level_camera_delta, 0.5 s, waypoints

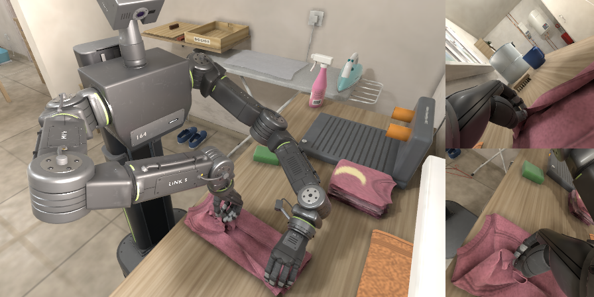R -10 605 479, -31 92 -23, 74 39 55, 0, tips 13 37 102, 18 49 105, 3 46 104, -10 43 102, -23 45 92. L 112 619 310, -28 88 -38, 52 47 71, 0, tips 14 -37 102, 18 -48 105, 4 -48 104, -11 -43 103, -23 -45 92. Base. Camera 647, 0 62 79, 100 0 0

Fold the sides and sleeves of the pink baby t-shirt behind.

R505499506509499489506t500491501i500503500m500506501r500508500l500510500 L501501502520497485507t499510502i500496500m500495501r500491500l500491500 B500500500
